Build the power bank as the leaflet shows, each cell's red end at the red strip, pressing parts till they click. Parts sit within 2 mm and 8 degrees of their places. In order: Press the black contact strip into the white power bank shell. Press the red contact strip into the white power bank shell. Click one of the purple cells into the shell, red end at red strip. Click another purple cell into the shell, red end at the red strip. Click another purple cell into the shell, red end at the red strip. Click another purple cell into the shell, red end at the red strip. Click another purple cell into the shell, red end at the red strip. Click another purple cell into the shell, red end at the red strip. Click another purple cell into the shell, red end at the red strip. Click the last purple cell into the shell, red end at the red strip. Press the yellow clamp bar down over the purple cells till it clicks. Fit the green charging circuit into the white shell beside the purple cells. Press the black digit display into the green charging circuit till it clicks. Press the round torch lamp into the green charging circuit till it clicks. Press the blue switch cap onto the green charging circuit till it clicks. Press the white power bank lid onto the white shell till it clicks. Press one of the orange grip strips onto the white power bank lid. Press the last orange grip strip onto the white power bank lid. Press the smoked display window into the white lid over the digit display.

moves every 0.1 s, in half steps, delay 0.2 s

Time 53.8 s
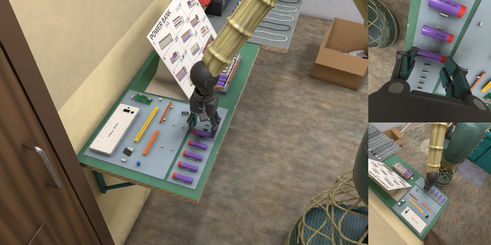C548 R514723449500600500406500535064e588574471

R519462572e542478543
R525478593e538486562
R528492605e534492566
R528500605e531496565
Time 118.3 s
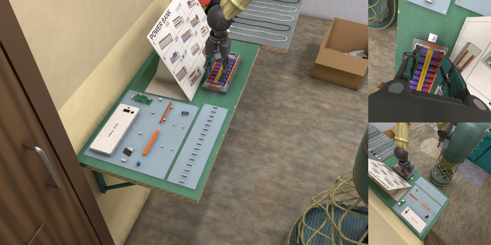C548 R528716510500600500407500536048e611571510

R461500404502502504500
R459500406500502506500
R459500405501502508500
R458500407500504506500
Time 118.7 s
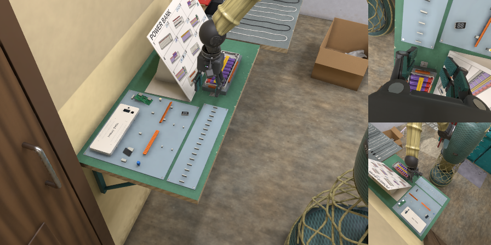C548 R519716487497600503408496538065e602570494

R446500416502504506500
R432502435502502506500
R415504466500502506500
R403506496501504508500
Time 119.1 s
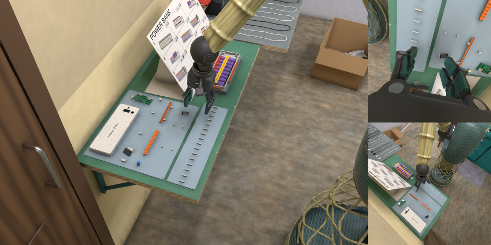C548 R508715467492600505409491540065e595571478

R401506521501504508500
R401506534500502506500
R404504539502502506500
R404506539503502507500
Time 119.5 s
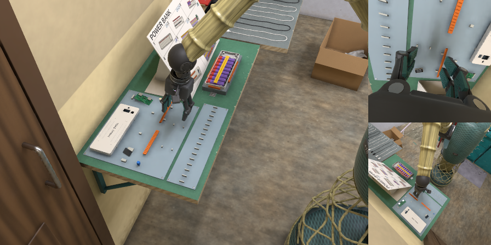C548 R488717464488599506410487542065e583579473

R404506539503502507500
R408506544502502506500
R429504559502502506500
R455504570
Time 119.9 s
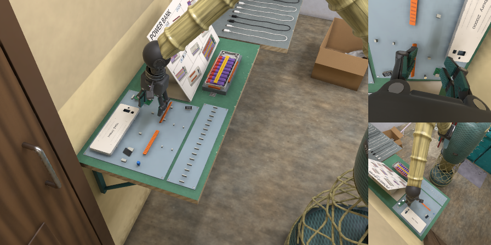C548 R467718473485599508412483544065e572590476

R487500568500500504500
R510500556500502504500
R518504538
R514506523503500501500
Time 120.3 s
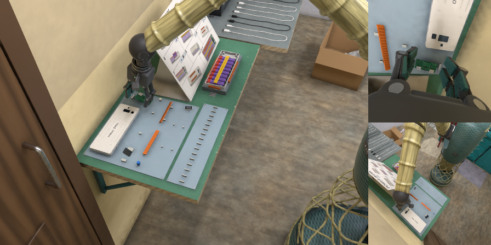C548 R457719486483598509412481544065e568597484

R505504511
hold
hold
hold
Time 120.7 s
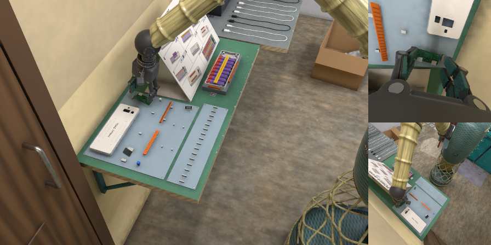C548 R459720492482598509413479544065e570596487

R500512500499500498500
R501526502498500496500
R501528502
R500522500
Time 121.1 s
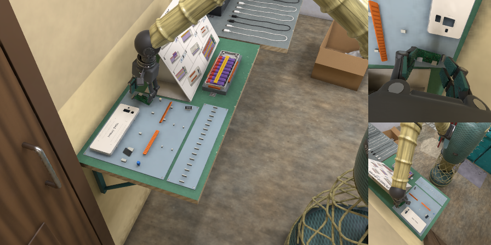C548 R460722492483598509413480545065e569596487

R501512497
R501508497
hold
hold
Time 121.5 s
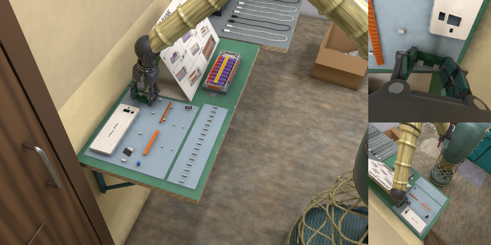C548 R459726492483598509413481545065e567599487

R500498500500500500482
hold
hold
hold
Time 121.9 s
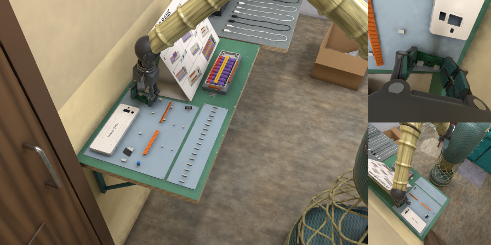C548 R459727492483598509413481545061e567599487

hold
hold
R500490500500498500490
R499480498
R494472485
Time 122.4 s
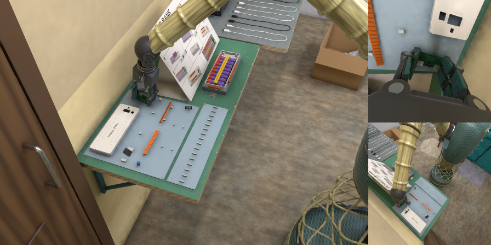C548 R459727492483598509412481544053e567599487

R490470465
R492480438499500498500
R505488422
R540492428499498498500
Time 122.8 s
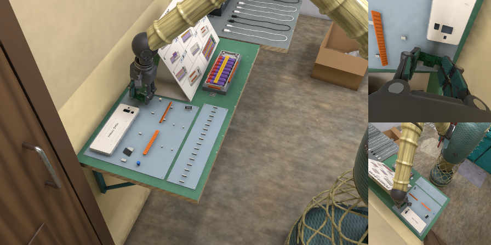C548 R458721487483598508412481544053e568597486

R578488442498498496500
R598484455498498496500
R601486463498498494500
R602488465497498493500
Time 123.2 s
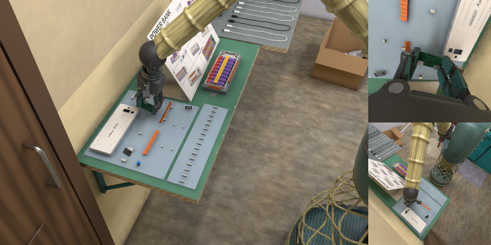C548 R469719473485599508411483543053e572591477

R604488475497498493500
R604488501498498494500
R597492532498498494500
R580496562497496493500
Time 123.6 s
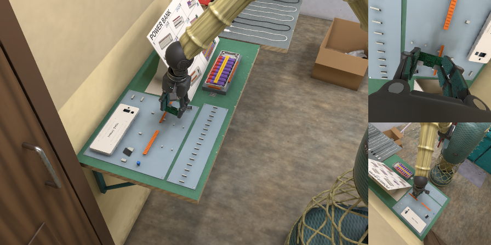C548 R491716466488599506410486542053e584578475

R563498585497496493500
R555500596497498493500
R551500598498498494500
R548498597498498496500
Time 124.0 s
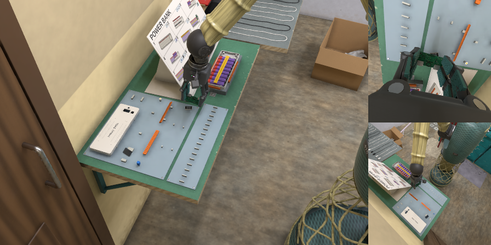C548 R508715480492600504409491540053e595572486

R550498596500498494500
R550498596500498494500
R548500597500498496500
R548500597500498496500
